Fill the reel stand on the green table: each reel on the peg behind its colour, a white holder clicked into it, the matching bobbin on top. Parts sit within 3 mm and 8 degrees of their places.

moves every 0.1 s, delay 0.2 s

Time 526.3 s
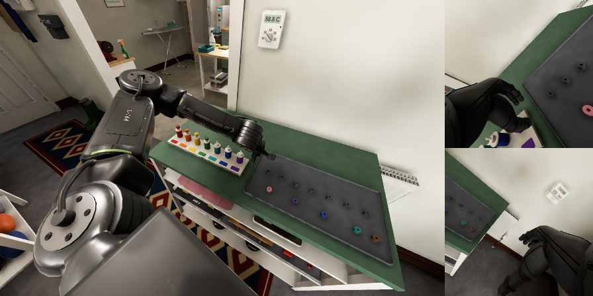C546 R633573227500600500562500579081t513490603i518589604m503590605r489590602l476588586e596561145 L535614342499600501444500417032t513483605i520438606m505438605r492466555l482467550e448548341 E538546

L553500459500507499500e565493493
L553500459500507499500e566488487
L554499460500507499500e564491483
L553499460500507499500e560498480
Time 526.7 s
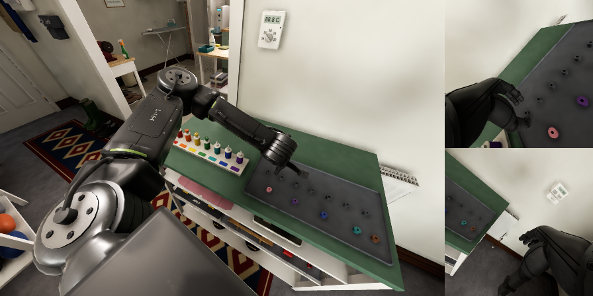C546 R633573227500600500562500579081t513490603i518589604m503590605r489590602l476588586e595561145 L554615328499600500438500422032t513483605i520438606m505438605r492466555l482467550e471547341 E538546

L553499460499507499500e556503478
L553499461500507499500e553505475
L553499461500507499500e551507472
L553499461500507499500e550509468
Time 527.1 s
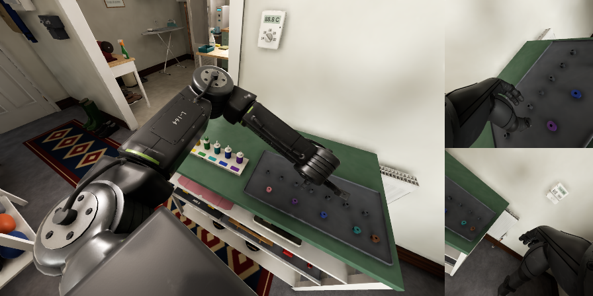C546 R632573227500600500562500579081t513490603i518589604m503590605r489590602l476588586e595562145 L572615314499600500431500427032t513483605i520438606m505438605r492466555l482467550e492545335 E538546

L554498460500507499500e548512465
L554499460500507499500e542524466
L553501461500507499500e540536464
L551508463500507499500e536548461
